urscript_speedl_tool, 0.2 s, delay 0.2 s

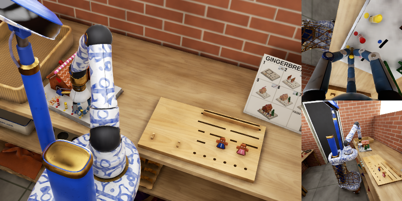R -277 1358 1236, -3 100 -2, 49 3 87, 9, tips 0 -13 146, 10 7 146, -12 5 147. Base. Camera 2216, 2 72 70, 100 -3 0

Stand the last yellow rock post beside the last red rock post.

speedl(in_tool([0.000, 0.000, 0.000, 0.00, 0.00, 0.00]), a=5)
rq_move(218)
set_thumb([0.000, -0.024, 0.001])
set_index([0.019, 0.007, 0.000])
set_middle([-0.018, 0.015, -0.001])
set_base([0.000, 0.000, 0.00])
